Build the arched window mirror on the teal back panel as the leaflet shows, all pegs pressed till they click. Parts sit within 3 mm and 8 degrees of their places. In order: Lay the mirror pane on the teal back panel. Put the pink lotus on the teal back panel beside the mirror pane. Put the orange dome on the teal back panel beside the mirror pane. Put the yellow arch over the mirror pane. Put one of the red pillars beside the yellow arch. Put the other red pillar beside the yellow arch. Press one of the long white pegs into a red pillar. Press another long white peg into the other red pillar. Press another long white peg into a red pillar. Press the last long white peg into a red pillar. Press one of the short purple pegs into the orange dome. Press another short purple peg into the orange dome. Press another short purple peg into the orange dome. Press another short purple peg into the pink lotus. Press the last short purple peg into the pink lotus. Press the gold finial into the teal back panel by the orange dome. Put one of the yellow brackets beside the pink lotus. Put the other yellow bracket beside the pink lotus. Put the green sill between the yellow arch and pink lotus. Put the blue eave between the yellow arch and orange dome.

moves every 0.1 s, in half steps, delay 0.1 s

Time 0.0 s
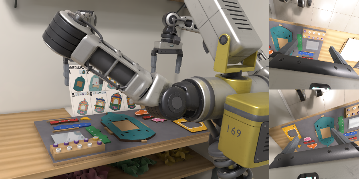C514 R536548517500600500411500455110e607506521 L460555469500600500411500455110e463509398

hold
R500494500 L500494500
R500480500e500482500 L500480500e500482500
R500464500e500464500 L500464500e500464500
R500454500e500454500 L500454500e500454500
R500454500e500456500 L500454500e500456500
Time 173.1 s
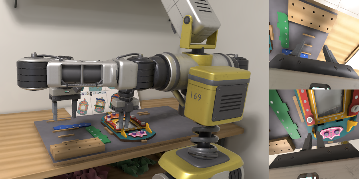C514 R497608517497600498586504551017e559545561 L439597492500600499417500444064e436537421

R538440570476484527500 L577532545
R545446579472482532500 L593540553e482506581
R547446580472482532500 L596542555
R547446580474482532500 L593540551
R545446579474482532500 L583540545
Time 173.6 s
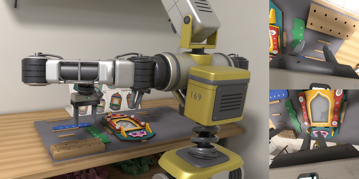C514 R508591536473593473572538558024e594547574 L461607504500600499417499444064e432540442

R546446577474482532500 L560540533
R543448574474482531500 L533538520
R536456560479486526500 L514528508
R526468543484490517500 L506516502
R515482526491494511500 L500508500
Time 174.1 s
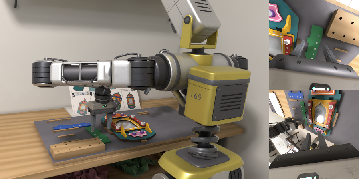C514 R518578555456574449549567555024e613551573 L472616511500600499417499444064e433544453

R507490514496496505500
R504496506
hold
R500502500500500500500
hold
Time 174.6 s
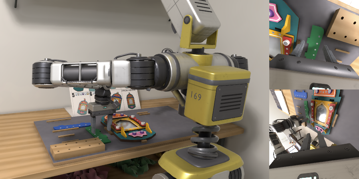C514 R520576558455571446546570554024e614551573 L472616511500600499417500444064e433545453

hold
hold
L500510500
L501522498
L501530498
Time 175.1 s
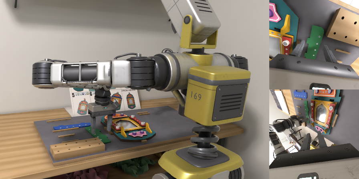C514 R520576558455571446546571554024e614551573 L472618511500600499417500444064e433545453

L501532498
L500524500
L502514501
L500506500
L500502500500500500460
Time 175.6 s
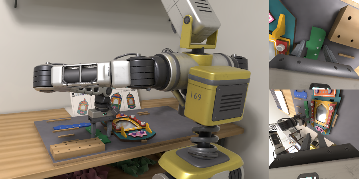C514 R520576558455571446546571554024e614551573 L472624510500600499417500444064e433548454

L500500500500500500460
L500500500500500500460
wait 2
L500500500500500500460
L500496500500500500490
L500482500500500500490e498488499
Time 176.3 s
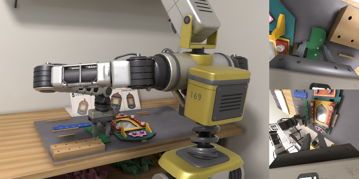C514 R520576558455571446546571554024e614551573 L472624510500600499417500444051e433548453

L500462500502500501490e497478497
L502436501e496468494
L501420503502506501500
L506424511504522500500
R500500500 L511442520511540500500
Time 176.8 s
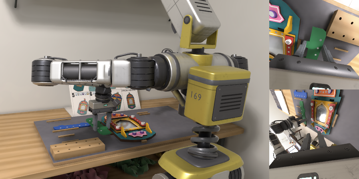C514 R520576558455571446546571554024e614551573 L473609511500600501415500447051e432540452

L518464529517560501500
L524482536522574500500
L527490539524582499500
L527492539526582500500
L525490540527582502500e500498500
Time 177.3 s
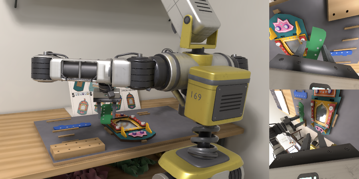C514 R520576558455571446546571554024e614551573 L478602520506598518400504507051e432540452

L525490538527580507500e500494504
L527488539530580510500
L527490539531580513500
L525490538533578516500
L525490538535576519500
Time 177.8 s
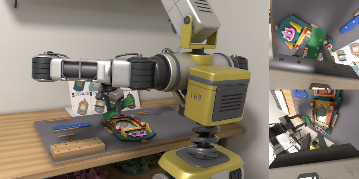C514 R520576558455571446546571554024e614551573 L485599529516593534427488567051e433540453

L527488539537574520500
L528488537537574520500e500498506
L528488537539574520500e500498506
R497502497 L528488537541572521500e501500509
R484506487 L527488535541570521500
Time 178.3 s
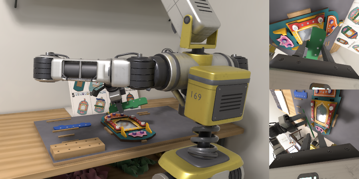C514 R520576558455571446546571554024e614551573 L493596541531581550496449586051e433540456

R467514476 L526488532539566520500
R459532464 L522490526532554517500
R460542462 L514494519525540512500
R471534471 L511496511516524509500
R483522482 L507498505509512504500
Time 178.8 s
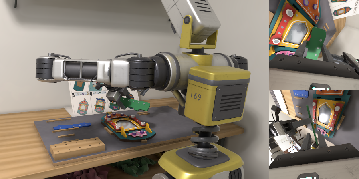C514 R512582551455571446546570554024e608554573 L498594547544572554541431560051e434541459

R494510493 L503498503504506502500
R499502497
hold
hold
hold
hold
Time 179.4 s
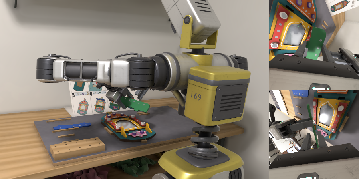C514 R510585548455571446546571554024e606555573 L499593548545571554546430555051e434542460

R492510492
R487522484
R481530477499502502500
R481530477
R485522483
R491514490
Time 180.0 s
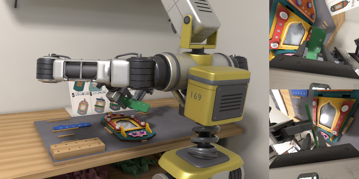C514 R507590544454570446545571554024e604558572 L499593548545571554546430555051e434542460

R495506496
R499502497498500499476
R500500500
R500500500500500500500
hold
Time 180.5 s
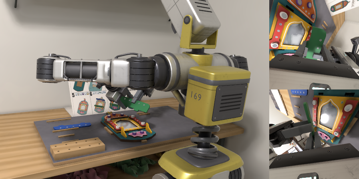C514 R505592543454570446545571553005e603560571 L499593548545571554545430555051e434542460

L501500498500500500513
hold
hold
hold
L498498499
L491486490
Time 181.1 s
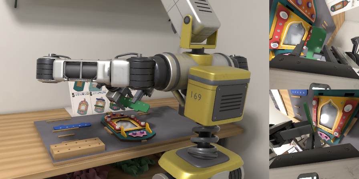C514 R505592543454570446546571553005e603559571 L498593548545571554545430555064e434542459

L481474479
L464466472496494500500
L445468471488484502492
R500502496506490500500 L425488478477470503500
R502504490513476499500 L410508487468458504500e496478483
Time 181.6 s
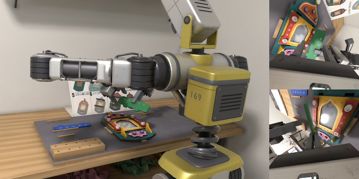C514 R505592542455571446544570556005e602559571 L487587541538576552539435566056e432538449

R501508481527456498500 L402518490464450504500e502476496
R502512473536440496500 L401520489464448504500
R504514469544430494500 L401520489462448504500
R503512471545426495500 L399518489461448506500
R502514473545426497500 L402518486461448506500
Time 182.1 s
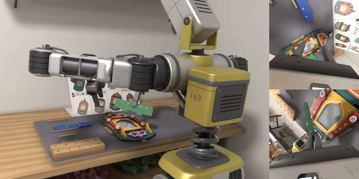C514 R506595536486589456505545589005e585553571 L460592538514593535502465593056e432533450

R501512477543426496500 L404518486463448506500
R500514478541430495500 L404516486463450506500e506488539
R499518480536440496500 L410514487465452505500e508486544
R501534483525460497500 L429512488472460504500
R503552488513478499500 L450508490479472504500
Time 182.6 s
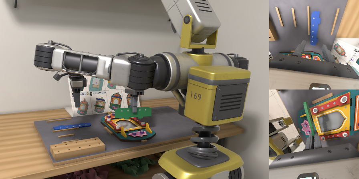C514 R506600530505599486455515588005e571546567 L438596535502600509463493593056e433531458

R503556493 L469504496486484503500
R504550495 L484504498493490501500
R504536495 L492502499
R502520496
R501508498
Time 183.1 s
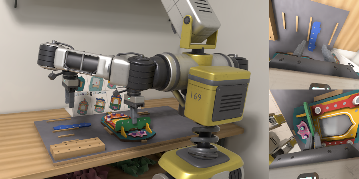C514 R507612528506599489450512586005e569551565 L431596534500600500452500588056e434531462

hold
R499500502
hold
R500500500
hold
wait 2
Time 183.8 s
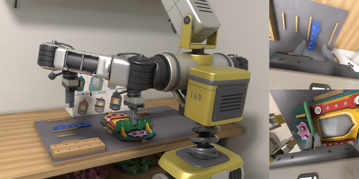C514 R507612529506599489450512586005e569551565 L432596534500600500452500588056e434531462

R501500498
R502502496
R502504496
R501506498
hold
R499504502
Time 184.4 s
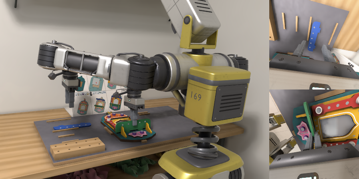C514 R507613528506599489450512586005e569552565 L432596534500600500452500588056e434531462

hold
R498502504
R498504506
R498504506502500501500
R498502504507500505500
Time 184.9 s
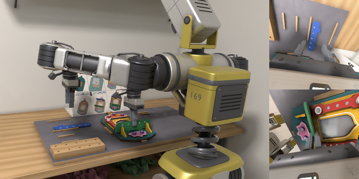C514 R507614528507599489450513586005e569552565 L432596534500600500452500588056e434531462

R499504502510500506500
R500506500514500508500
R502508496518500509500
R502510496512500507500
R501508498
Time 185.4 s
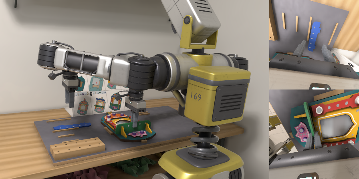C514 R508615528500600500450500586005e568551565 L432596534500600500452500588056e434531462

hold
R500506500
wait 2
R500504500 L510516506
R500500500500500500511 L524534514
L544558525
L556574532
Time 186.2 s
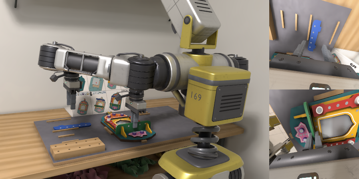C514 R508615528500600500450500586016e568551565 L434600535500600500452500588056e435532464

L554570531
L542554524e514516538
L526534515e510508523
R501498498 L514518508
R501480498 L506508502
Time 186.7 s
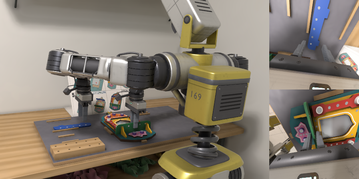C514 R508615528500600500449500586016e568551565 L446615542500600500452500588056e438538474

R501458503499502502500
R506438511491512501500
R512426522482526501508
R520432536471542503500
R524446547460554503500
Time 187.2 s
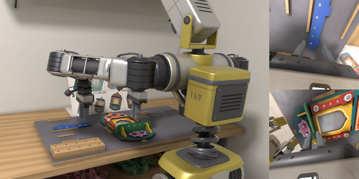C514 R509603530499600494458505591023e573547568 L447616542500600500452500588056e438539474

R526452552455560503500
R525452554455560503500
R525452556457560504500e591504511
R525452556457562504500
R523450555457560504500
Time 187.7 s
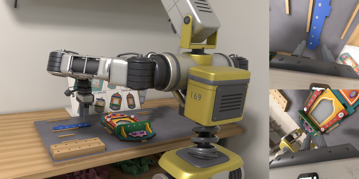C514 R516589544483590460508541591024e596548574 L447616542500600500452500588056e438539474

R521452554457556504500
R516462545466546503500
R512472535475536503500
R506482522484522502500
R504490512491512501500
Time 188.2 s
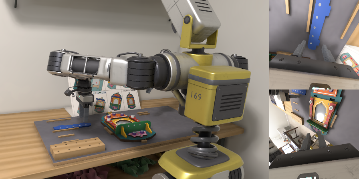C514 R521578556458573446542568559024e614550573 L447616542500600500452500588056e438539474

hold
hold
hold
hold
L500512500
L500522500
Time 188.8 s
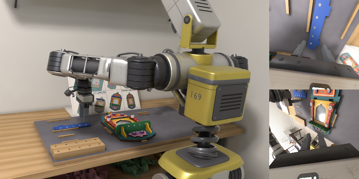C514 R521577558455571446545571554024e615550573 L447616542500600500452500588056e438539474

L501530498
L501532498
L500524500
L500514500
hold
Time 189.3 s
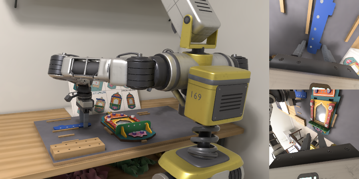C514 R521577558455571446545571554024e615550573 L447623542500600500452500588056e439542476

L500502500500500500460
L500500500500500500460
L500500500500500500460
L500500500500500500490
L500498500500500500490
L500482500500500500490
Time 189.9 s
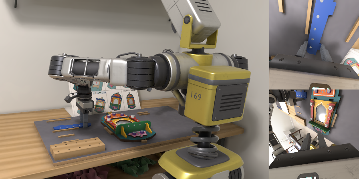C514 R521577558455571446545571554024e615550573 L447624542500600500452500588043e439543475

L500462500
L500436500
L502420501498498499500
Re500500500 L512418503502488494500e496460490
L524430504505474489500
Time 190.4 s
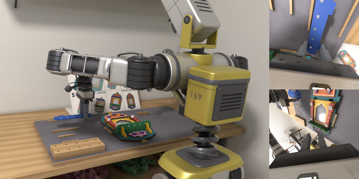C514 R521577558455571446545571554024e615550573 L448607542501600500449500586043e438535473

L543454507508454482500
L559476509508436475500
L565488510510428471500
L565490511508428469500
L565490510507428466500e493506480
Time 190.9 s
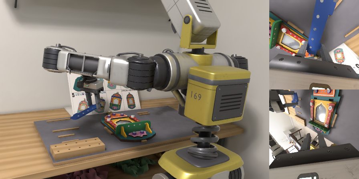C514 R521577558455571446545571554024e615550573 L462600545519597514412511547043e436535467

L567490510504428465500e494500478
R500500500 L567490510501430461500
R498500499 L565488511498430458500
R488500493 L565486511497432455500
R476506484 L565488511495434455500
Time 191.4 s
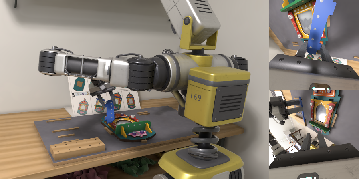C514 R521577558455571446545571554024e615550573 L478597548536588532409540492043e434536463

R462520471 L560488512495436455500
R455532462 L556488510496440457500e497500490
R463534463 L547490506496452464500
R475530472 L536490506496464472500
R485522483 L522496505497476481500
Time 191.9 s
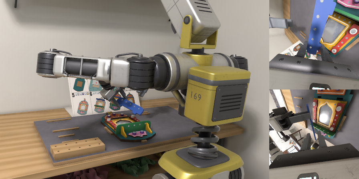C514 R511584549455571446545571554024e607554573 L494594550545573551448568449043e434538461

R492512492 L512498503500488489500
R497506497 L504500502500496496500
hold
hold
hold
hold
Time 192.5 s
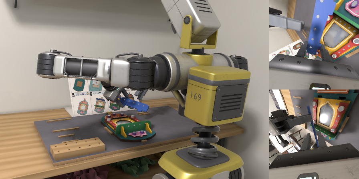C514 R510586548455571446545571554024e606555573 L495593551546571554454570446043e434538461

R494510493
R487520484
R481530477
R481530477
R485524483501500503500
R491514490
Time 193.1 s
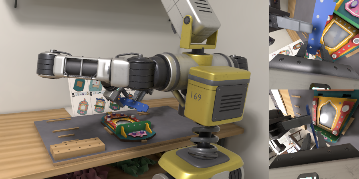C514 R506592543455571446545571554024e603558572 L495593551545571554454570446043e434538461

R495506496
R498502499500500500476
hold
hold
hold
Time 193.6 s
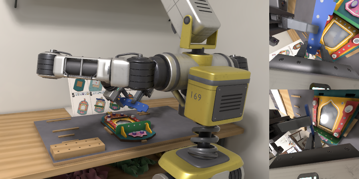C514 R505593542454570446545571555005e602559572 L495593551545571554454570446043e434538461

L501500498500500500513
R500500500500500500500
hold
hold
L498498499
L491486490
